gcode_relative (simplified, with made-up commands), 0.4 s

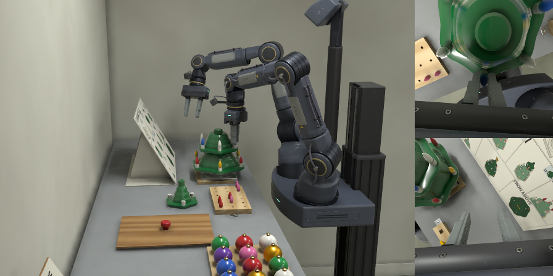R 485 -291 1064, 20 35 -91, 87 -50 0, 42. L 333 -43 1012, 0 0 -100, -50 -87 0, 12. Base. Camera 605 1850 1524, -8 -96 -26, -100 9 0

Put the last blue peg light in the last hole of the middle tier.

T2 G91 G1 X0.0 Y0.0 Z-1.9 A0.0 B0.0 C0.0 S23.7
